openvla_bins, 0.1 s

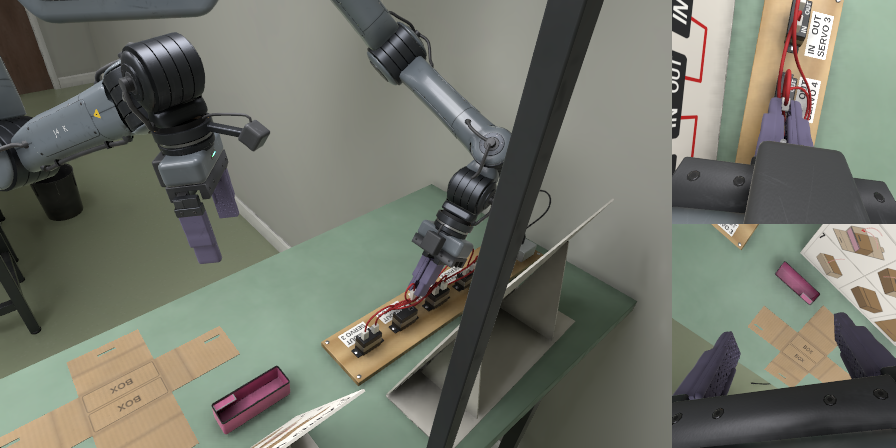R -157 8 604, 14 82 55, -3 56 -83, 94. L 158 121 865, -41 88 25, -63 -48 61, 7. Base. Camera 708, 2 -80 -60

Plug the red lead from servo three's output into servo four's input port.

128 128 128 128 128 128 255 128 132 131 128 129 128 0 128 128 128
